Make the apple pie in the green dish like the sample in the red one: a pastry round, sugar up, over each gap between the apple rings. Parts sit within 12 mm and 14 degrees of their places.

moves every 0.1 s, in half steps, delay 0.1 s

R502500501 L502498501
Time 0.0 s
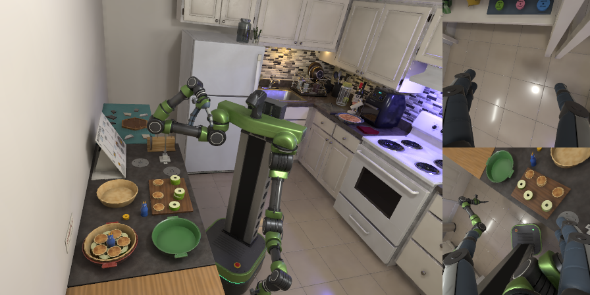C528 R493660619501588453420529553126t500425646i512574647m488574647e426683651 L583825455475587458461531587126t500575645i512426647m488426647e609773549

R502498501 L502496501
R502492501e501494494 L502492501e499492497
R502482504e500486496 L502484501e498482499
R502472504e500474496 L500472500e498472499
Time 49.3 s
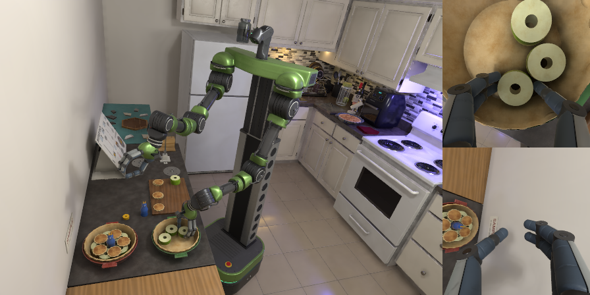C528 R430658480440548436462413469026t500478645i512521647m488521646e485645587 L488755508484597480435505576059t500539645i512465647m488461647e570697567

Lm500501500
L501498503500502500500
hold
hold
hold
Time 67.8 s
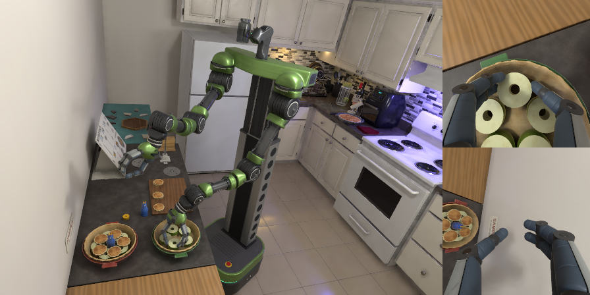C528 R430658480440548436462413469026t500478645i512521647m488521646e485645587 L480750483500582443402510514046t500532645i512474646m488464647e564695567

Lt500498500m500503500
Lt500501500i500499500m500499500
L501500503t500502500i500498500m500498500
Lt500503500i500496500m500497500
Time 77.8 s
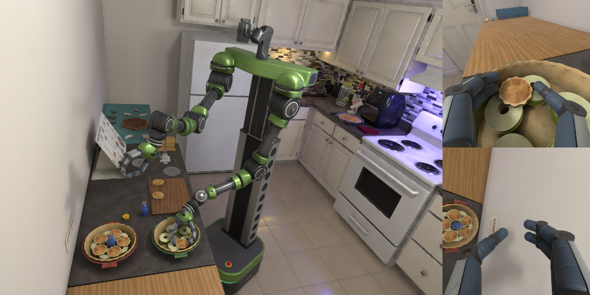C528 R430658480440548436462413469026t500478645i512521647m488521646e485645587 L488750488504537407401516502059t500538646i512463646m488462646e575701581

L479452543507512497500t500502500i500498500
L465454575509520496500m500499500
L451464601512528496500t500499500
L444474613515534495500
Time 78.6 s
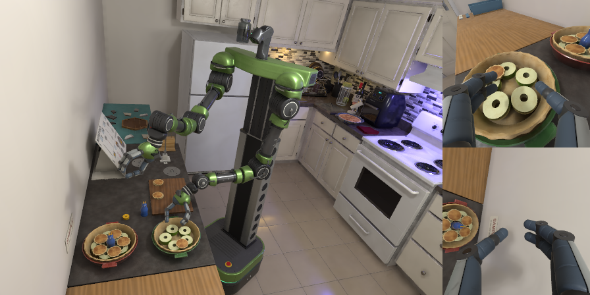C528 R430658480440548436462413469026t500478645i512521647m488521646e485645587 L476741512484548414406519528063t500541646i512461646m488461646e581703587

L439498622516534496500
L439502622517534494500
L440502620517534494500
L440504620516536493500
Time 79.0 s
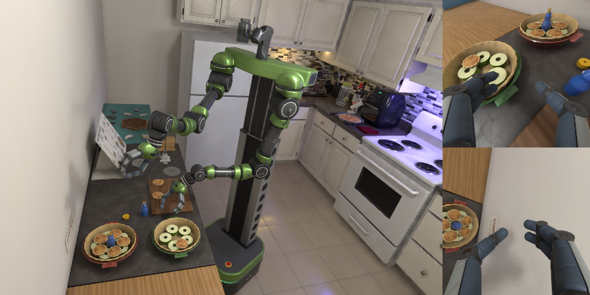C528 R430658480440548436462413469026t500478645i512521647m488521646e485645587 L465741532470556423414519547063t500541646i512461646m488461646e581703589

L440506620516536493500
L438508619516536493500
L439512617517534494500
L443514615516532496500
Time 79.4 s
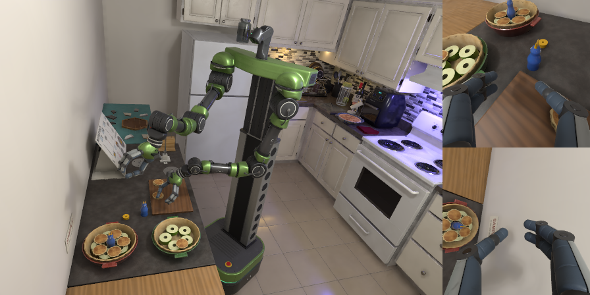C528 R430658480440548436462413469026t500478645i512521647m488521646e485645587 L453743555457565437428517567063t500541646i512461646m488461646e575702590

L451514599514528497500
L464512576511522497500
L478508545507514497500
L491504523
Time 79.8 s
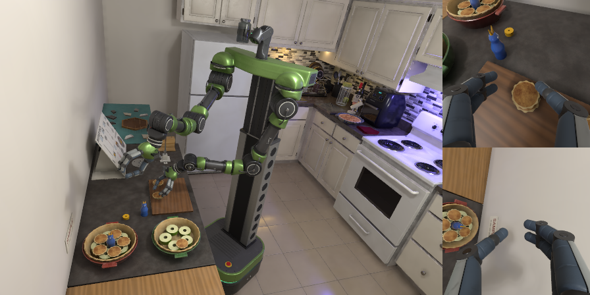C528 R430658480440548436462413469026t500478645i512521647m488521646e485645587 L446745569450570448438513577063t500541646i512461646m488461646e571701591

hold
hold
hold
L502516501
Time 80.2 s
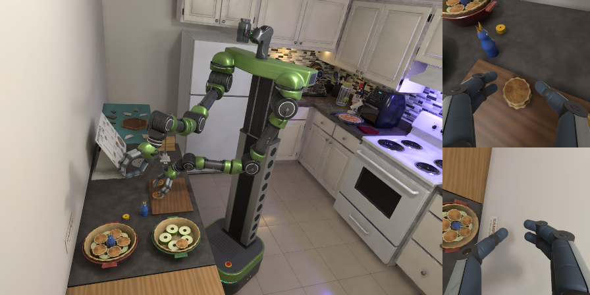C528 R430658480440548436462413469026t500478645i512521647m488521646e485645587 L444746572449571451441513579063t500541646i512461646m488461646e570700591

L501534503t500496500i500504500m500504500
L501544503t500492500i500507500m500506500
L501540503t500497499i500502500m500502500
L502526501t500497500i500502500m500503500
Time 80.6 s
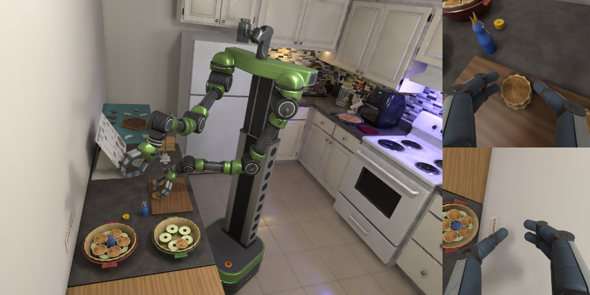C528 R430658480440548436462413469026t500478645i512521647m488521646e485645587 L444752572449571451441513579053t500535646i512465647m488465647e569700591

Lt500495500i500505500m500505500
L502504501t500500501i500505500m500501500
Li500505500
Lt500497499i500501500m500502500
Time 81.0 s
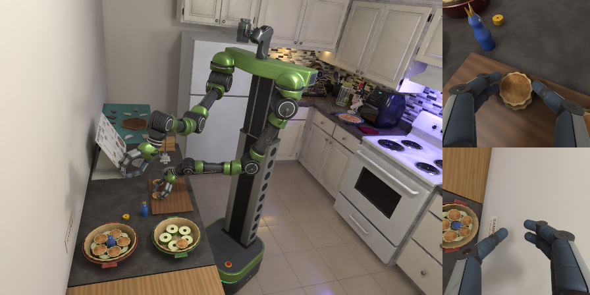C528 R430658480440548436462413469026t500478645i512521647m488521646e485645587 L444753572449571451441513579052t500536646i512469647m488464647e569700591

Lt500495499
Lm500503500
Lm500504500
L502494501
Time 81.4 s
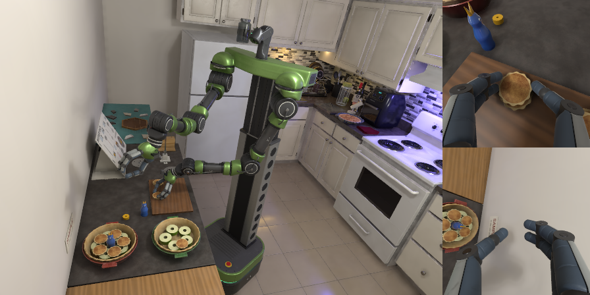C528 R430658480440548436462413469026t500478645i512521647m488521646e485645587 L444754572449571451441513579050t500534646i512469647m488464647e569700591

L502484501
L506470494502502501500
L516456481502506501500
L532450458500508500500
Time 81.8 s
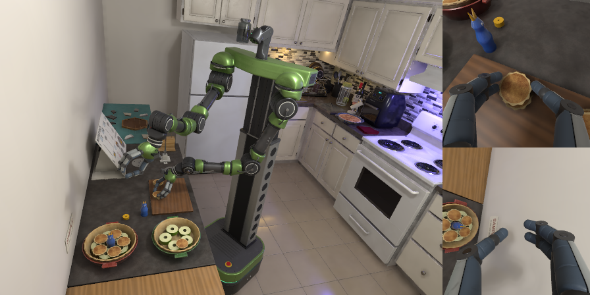C528 R430658480440548436462413469026t500478645i512521647m488521646e485645587 L445751572449571451441512580049t500533646i512469647m488465647e569700591

L549446434500512500500i500501500m500505499
L564450412500512500500
L573458401499514502500
L579468396499514502500
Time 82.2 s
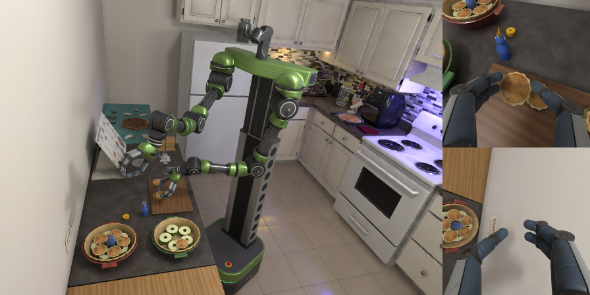C528 R430658480440548436462413469026t500478645i512521647m488521646e485645587 L452743560446571455446512584048t500533646i512470647m488466647e576702589

L580476394500516500500
L578484393498514499500
L579490391498514499500
L579496391498514499500
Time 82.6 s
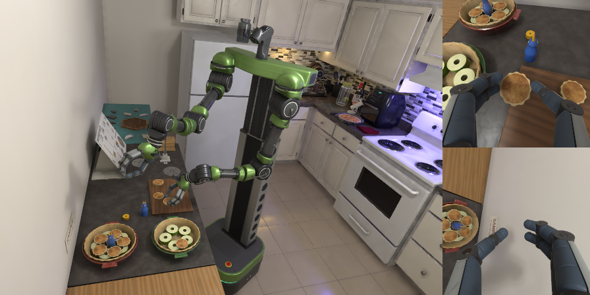C528 R430658480440548436462413469026t500478645i512521647m488521646e485645587 L467739540441571461455512588048t500533646i512470647m488466647e584703587

L579500391500514500500
L581506392500514500500
L578510393500514500500
L578516393500514500500
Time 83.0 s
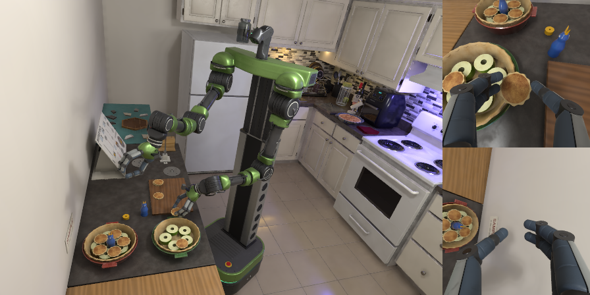C528 R430658480440548436462413469026t500478645i512521647m488521646e485645587 L480740522438571466463512592048t500533646i512470647m488466647e585703583

L577522394500514500500
L570526407498512499500
L556528426498510499500
L539522451498508499500
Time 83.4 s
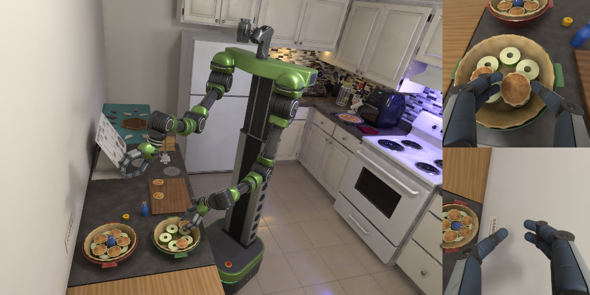C528 R430658480440548436462413469026t500478645i512521647m488521646e485645587 L490743507436570470469512594048t500533646i512470647m488466647e584702577

L520514475
hold
hold
L501498503
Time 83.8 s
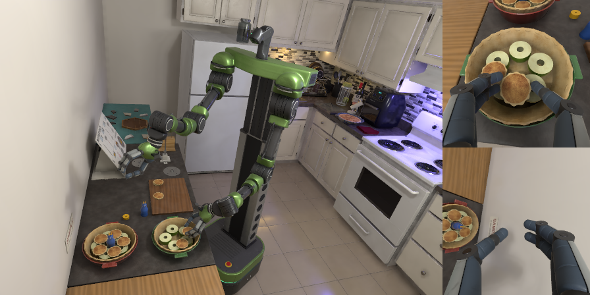C528 R430658480440548436462413469026t500478645i512521647m488521646e485645587 L494746502435570472472512595048t500533646i512470647m488466647e583701573

hold
L501500503
L501508503
L501516503
L500520504
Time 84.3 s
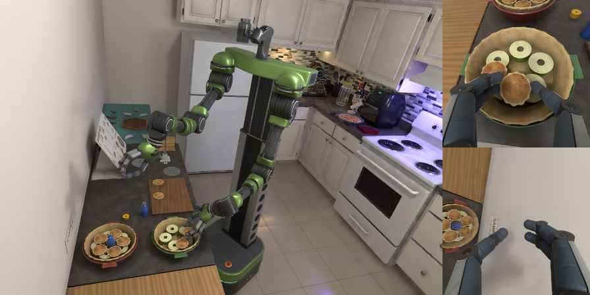C528 R430658480440548436462413469026t500478645i512521647m488521646e485645587 L494747502435571472472512595048t500533646i512470647m488466646e583701573

L500518504m500502500
Lt500499500m500501500
L501504503t500501500i500499500m500499500
Lt500503500i500497500m500498500
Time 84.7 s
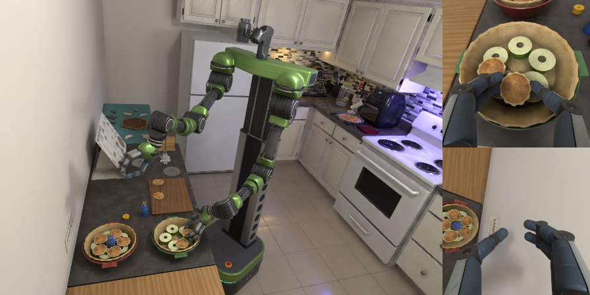C528 R430658480440548436462413469026t500478645i512521647m488521646e485645587 L494750502435571472472512595048t500533646i512470647m488466647e583701573

Lt500504500i500496500m500496500
Lt500505500i500495500m500496500
Li500494500m500497500
Li500496500m500499500
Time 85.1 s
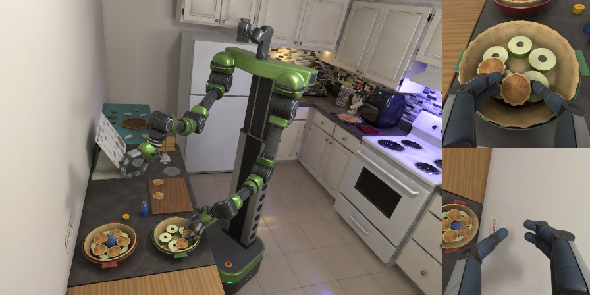C528 R430658480440548436462413469026t500478645i512521647m488521646e485645587 L494750502435571472472512595055t500536646i512467647m488463647e583701573

Lm500501500
Lm500501500
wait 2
L498480508500498500500t500503500i500497500m500498500
L490462520t500504500
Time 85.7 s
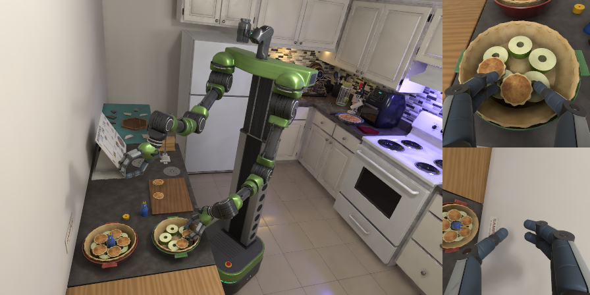C528 R430658480440548436462413469026t500478645i512521647m488521646e485645587 L494750502435571472472512595059t500538645i512463647m488462647e583701573

L475452550500494500500t500502500i500498500
L457456584500492500500
L443468611500490500500
L435476624500488500500
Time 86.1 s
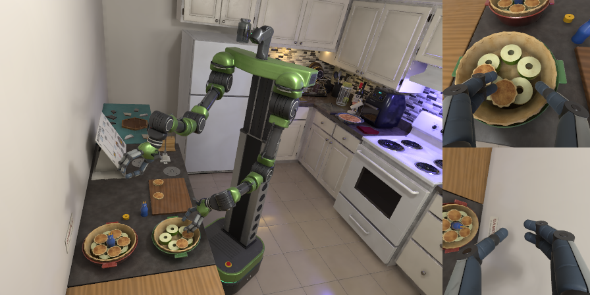C528 R430658480440548436462413469026t500478645i512521647m488521646e485645587 L489743510436571469468512594063t500541645i512461647m488461647e584702578

L432484629500488500500
L431490631500488500500
L431494631499488502500
L432496629501488503500
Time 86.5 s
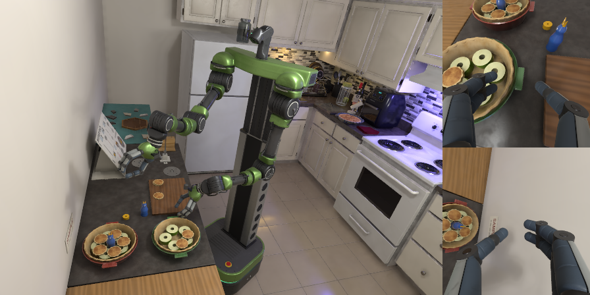C528 R430658480440548436462413469026t500478645i512521647m488521646e485645587 L477741534440571464461513591063t500541646i512461647m488461647e588704588

L432498629501488503500
L432500629502488501500
L431502631500488500500
L431504631500488500500
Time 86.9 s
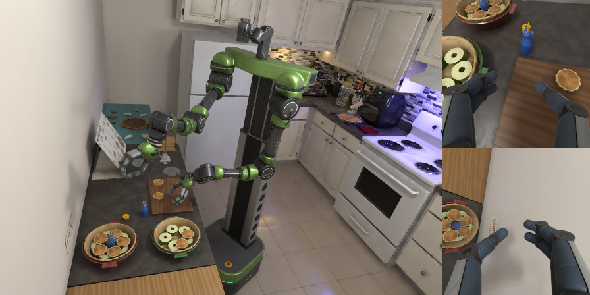C528 R430658480440548436462413469026t500478645i512521647m488521646e485645587 L465741555442571460454512588063t500541646i512461647m488461647e587704590

L431506631499488502500
L432506629501488503500
L432508629501488503500
L432510629502488501500
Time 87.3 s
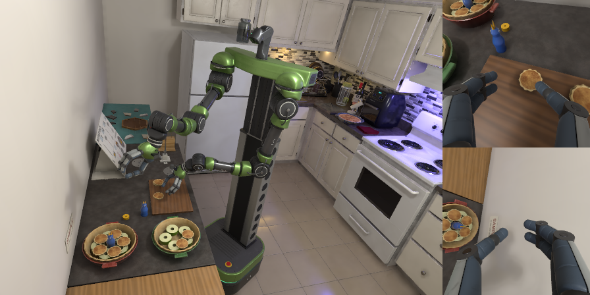C528 R430658480440548436462413469026t500478645i512521647m488521646e485645587 L454742576445571455447513584063t500541646i512461647m488461647e580703592

L432512629500488500500
L434512626500490500500
L444512609500492500500
L459512585502492501500
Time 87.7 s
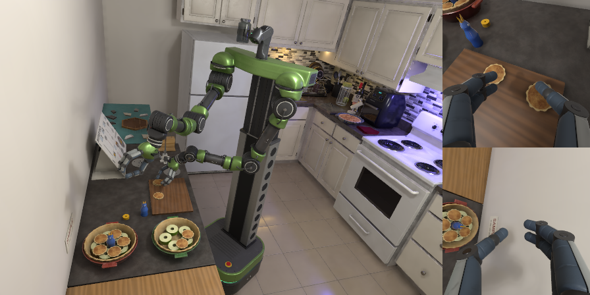C528 R430658480440548436462413469026t500478645i512521647m488521646e485645587 L444744594448571452442513581063t500541646i512461647m488461647e570701596

L475508553
hold
hold
hold
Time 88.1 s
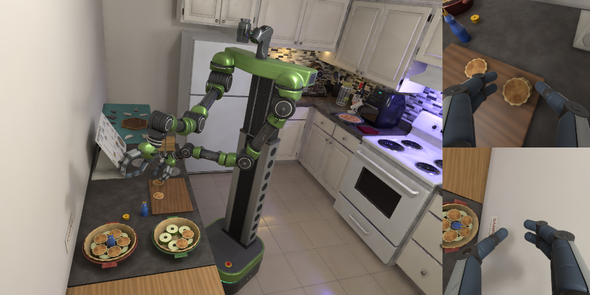C528 R430658480440548436462413469026t500478645i512521647m488521646e485645587 L439746603449571451440512579063t500541646i512461647m488461647e563698600

hold
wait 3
L503498499
hold
hold
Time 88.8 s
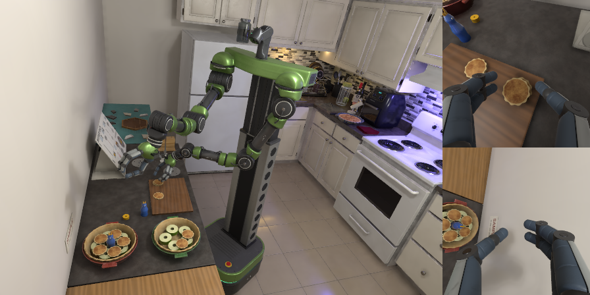C528 R430658480440548436462413469026t500478645i512521647m488521646e485645587 L439746603449571451440512579063t500541646i512461647m488461647e563698600

hold
hold
L502518501
L502536501t500496500i500504500m500504500
L502544501t500489500i500511500m500511500
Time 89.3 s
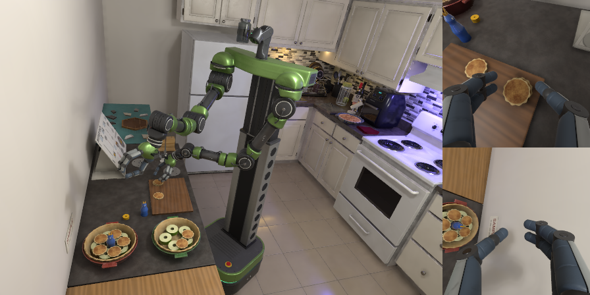C528 R430658480440548436462413469026t500478645i512521647m488521646e485645587 L440747603449571451440512579063t500541646i512461647m488461647e563698600

L502540501t500497500i500502500m500502500
L502526501t500498500i500502500m500502500
Lt500499500i500501500m500501500
Lt500495500i500504500m500505500
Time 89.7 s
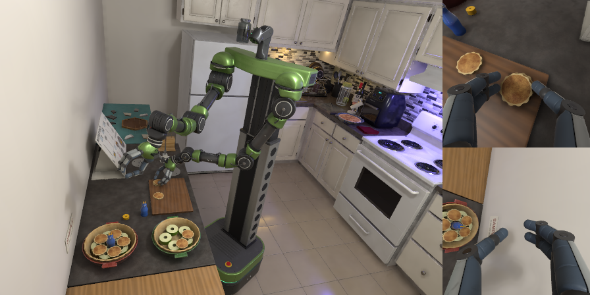C528 R430658480440548436462413469026t500478645i512521647m488521646e485645587 L440753603449571451440512579054t500536646i512466647m488465647e562698600

hold
hold
Lt500497499m500505499
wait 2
L503490499
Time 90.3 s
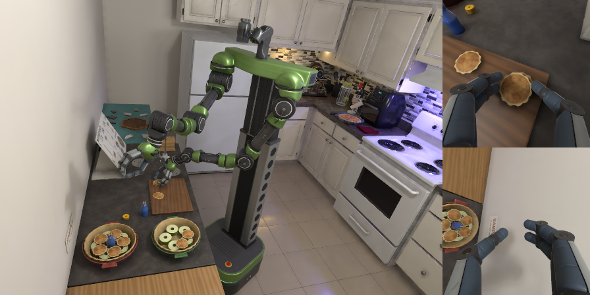C528 R430658480440548436462413469026t500478645i512521647m488521646e485645587 L440753603449571451440512579050t500534645i512470647m488466647e562698600

L504478498
L509462482500494500500
L517448464500486500500
L532444435500476500500
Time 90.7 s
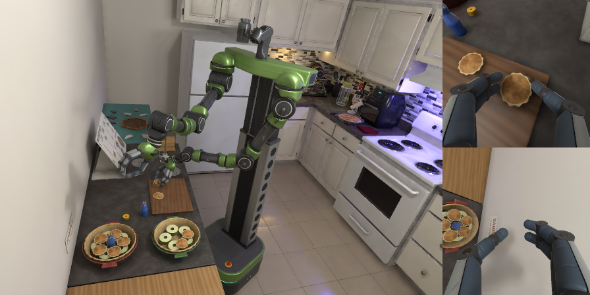C528 R430658480440548436462413469026t500478645i512521647m488521646e485645587 L440751602450571451440512579049t500534645i512470647m488466647e563698599

L544442410498470499500
L551448391497468501500
L555456381497466501500
L556466379499466502500
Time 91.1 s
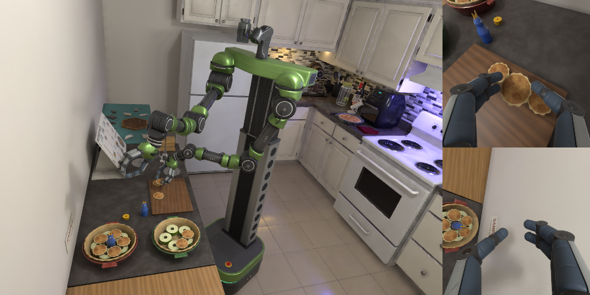C528 R430658480440548436462413469026t500478645i512521647m488521646e485645587 L446742588458571444429512569049t500534645i512470647m488466647e568700597

L557472378500466500500
L558478376500466500500
L558484376498464499500
L558488376498464499500
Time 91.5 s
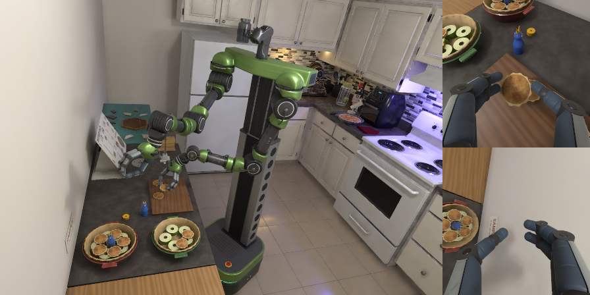C528 R430658480440548436462413469026t500478645i512521647m488521646e485645587 L455737568469571437417512554049t500534645i512470647m488466646e574701593

L559494374498464499500
L559498374498466499500
L559504374497466501500
L558508376499466502500
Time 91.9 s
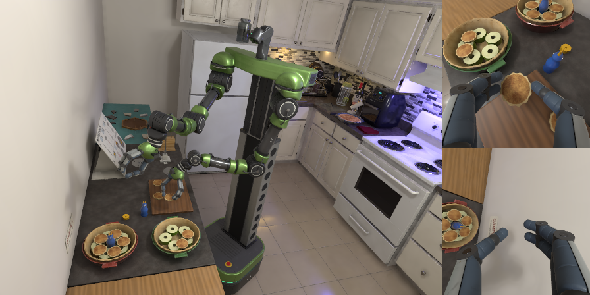C528 R430658480440548436462413469026t500478645i512521647m488521646e485645587 L465736546483571432408512537049t500534645i512470647m488467646e576702590

L557516378500466500500
L556526379498466499500
L553536385498466499500
L542542406498472499500
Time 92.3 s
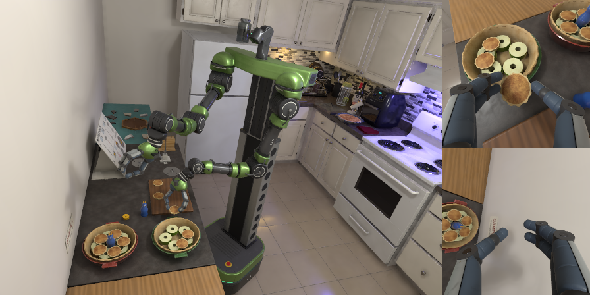C528 R430658480440548436462413469026t500478645i512521647m488521646e485645587 L475738525496571430402512518048t500534645i512470647m488467646e577702587

L532540431500478500500
L520528463
L510512483499494502500
hold
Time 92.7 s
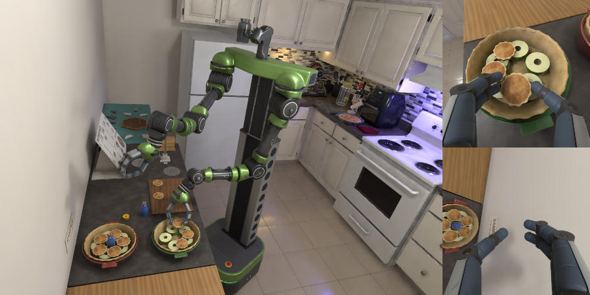C528 R430658480440548436462413469026t500478645i512521647m488521646e485645587 L481745512506571430401513504048t500534645i512470647m488467646e575701584

L502500501
hold
hold
hold
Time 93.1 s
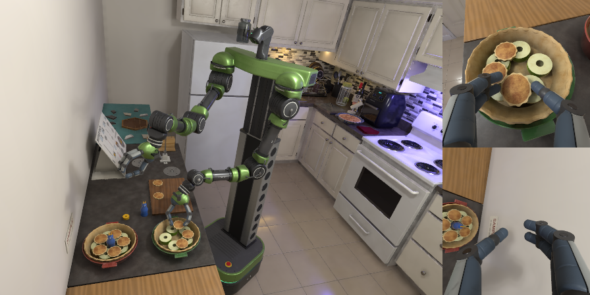C528 R430658480440548436462413469026t500478645i512521647m488521646e485645587 L481746511506571430401512503048t500534645i512470647m488467646e575701584

hold
L500498504
hold
hold
hold
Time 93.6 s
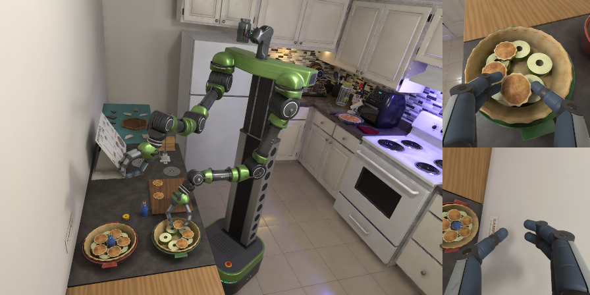C528 R430658480440548436462413469026t500478645i512521647m488521646e485645587 L481746511506571430401512503048t500534645i512470647m488467646e575701584

hold
L502508501
L502516501
L502520501
L502518501t500498500m500503500
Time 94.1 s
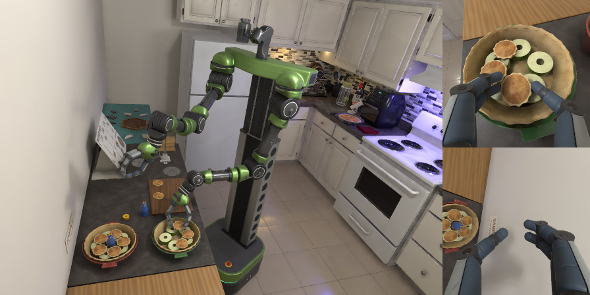C528 R430658480440548436462413469026t500478645i512521647m488521646e485645587 L481748511506571430401512503048t500534645i512470647m488467646e575701584

Lt500499500m500501500
L501506503t500501500i500499500m500499500
Lt500503500i500497500m500498500
Lt500504500i500496500m500496500
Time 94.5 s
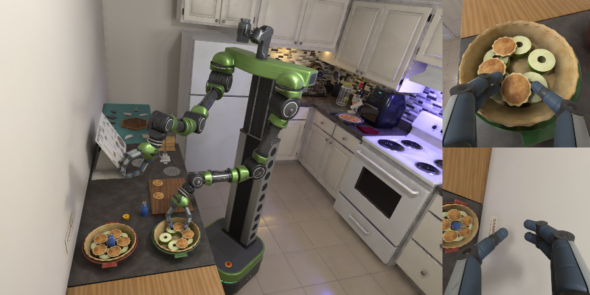C528 R430658480440548436462413469026t500478645i512521647m488521646e485645587 L481750511506571430401512503050t500535645i512469647m488466647e575701584

Lt500504500i500496500m500496500
Li500495500m500498500
hold
hold
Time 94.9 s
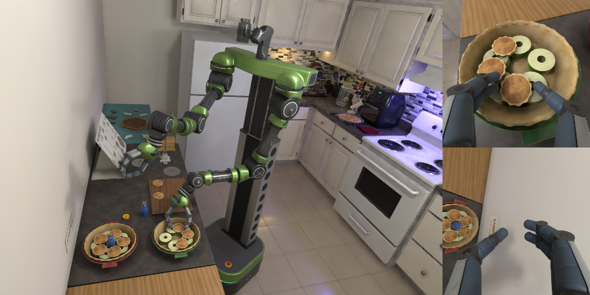C528 R430658480440548436462413469026t500478645i512521647m488521646e485645587 L481750511506571430401512503057t500538645i512465647m488463647e575701584

hold
L500480504498502499500t500502500i500497500m500498500
L497462510497506501500
L487454530493516503500t500502500
L477458549489528507500
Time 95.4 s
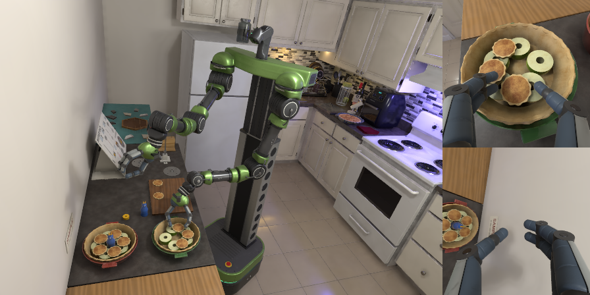C528 R430658480440548436462413469026t500478645i512521647m488521646e485645587 L481747511505570429401512504061t500539645i512462647m488462647e575701584

L469470568486538508500
L464478576483542509500
L461488581482544510500
L460494583482544510500
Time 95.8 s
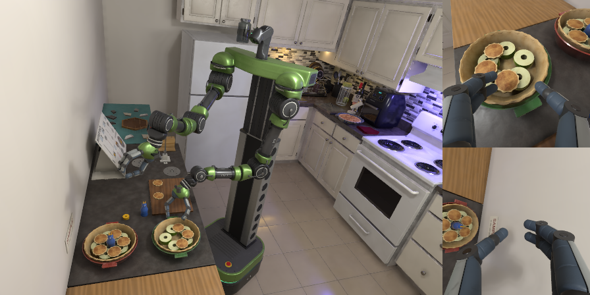C528 R430658480440548436462413469026t500478645i512521647m488521646e485645587 L476742521489565425403509522062t500540645i512461647m488461647e581703588

L460498583484544511500
L461500581484544511500
L459504580484544511500
L459506580482546510500
